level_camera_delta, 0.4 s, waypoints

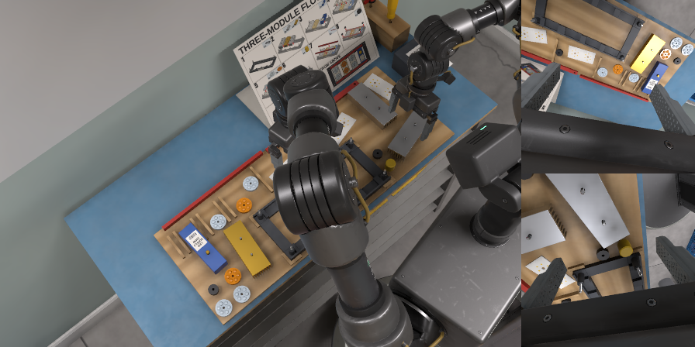R 278 1365 796, -11 98 -19, 60 -9 -80, 110. L -16 1087 586, 0 100 0, -65 0 -76, 110. Base. Camera 1499, -8 90 43, 100 9 0

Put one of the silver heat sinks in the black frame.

R499490525523465491500 L500500500 B500500500
